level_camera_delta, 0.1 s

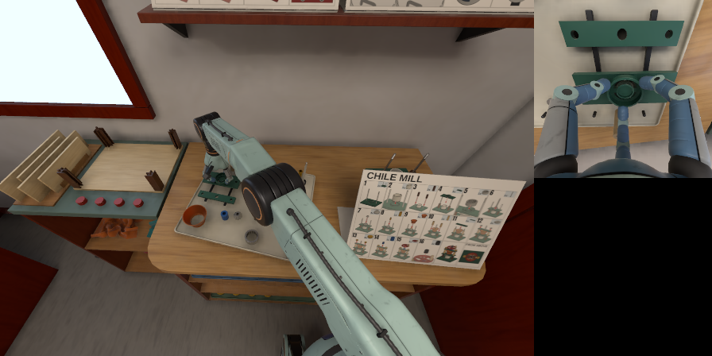R -179 650 535, -1 100 2, -72 -2 70, 49, tips 0 -29 146, 30 17 146, -29 17 146. Base. Camera 701, 0 77 63, 100 0 0

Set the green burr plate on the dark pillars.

R500497500500500500485t500515494i476487490m525488490 B500500500
